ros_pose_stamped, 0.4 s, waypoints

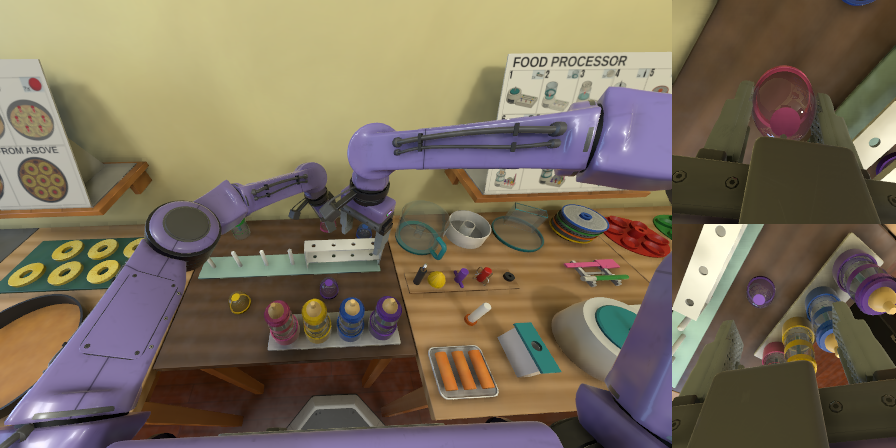R 445 -73 253, 1 0 -100, -70 -72 0, 78. L 653 7 80, 11 -20 -97, -89 -46 -1, 50. Base. Camera 130 -3 641, 68 -2 -74, -4 -100 0
right_pose: {position: {x: 0.4446, y: -0.0735, z: 0.2529}, orientation: {x: 0.927, y: -0.375, z: 0.004, w: 0.001}}
right_gripper: {position: 0.0782}
left_pose: {position: {x: 0.6531, y: 0.0075, z: 0.0795}, orientation: {x: 0.848, y: -0.518, z: 0.099, w: 0.057}}
left_gripper: {position: 0.0498}
base: {forward: 0.0000, left: 0.0000, turn_left: 0.000}

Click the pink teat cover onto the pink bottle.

right_pose: {position: {x: 0.4444, y: -0.0732, z: 0.2530}, orientation: {x: 0.927, y: -0.375, z: 0.004, w: 0.001}}
left_pose: {position: {x: 0.5733, y: 0.0363, z: 0.1594}, orientation: {x: 0.791, y: -0.603, z: 0.087, w: 0.066}}
left_gripper: {position: 0.0405}
